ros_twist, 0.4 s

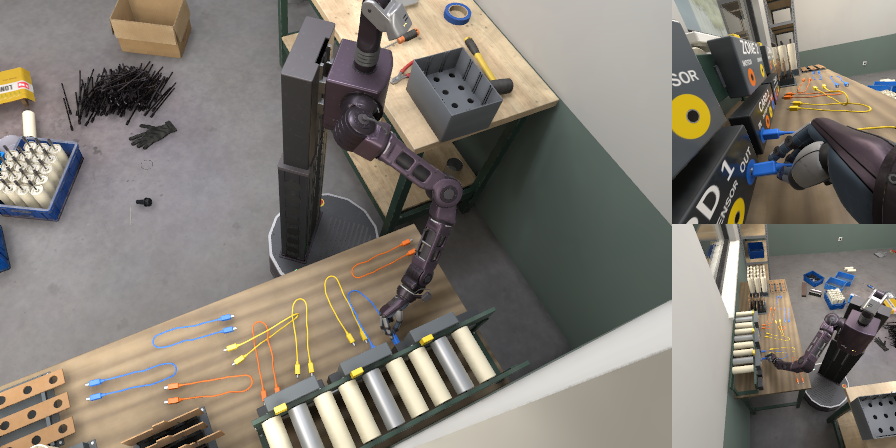R 325 -531 808, 31 -70 -64, -92 -40 0, 0, tips 6 35 103, 24 44 106, 3 42 105, -8 36 48, -18 35 43. Base. Camera 162 -1010 2232, -6 49 -87, 96 26 8

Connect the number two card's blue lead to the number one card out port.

twist: {linear: {x: 0.006, y: -0.003, z: 0.003}, angular: {x: 0.00, y: 0.00, z: 0.00}}
gripper: {position: 0.000}
thumb: {thumb_x: 0.001, thumb_y: 0.003, thumb_z: -0.002}
index: {index_x: 0.000, index_y: 0.002, index_z: 0.003}
middle: {middle_x: 0.000, middle_y: 0.000, middle_z: 0.000}
ring: {ring_x: 0.000, ring_y: 0.000, ring_z: 0.000}
little: {little_x: 0.000, little_y: 0.000, little_z: 0.000}
cmd_vel: {linear: {x: 0.000, y: 0.000}, angular: {z: 0.000}}
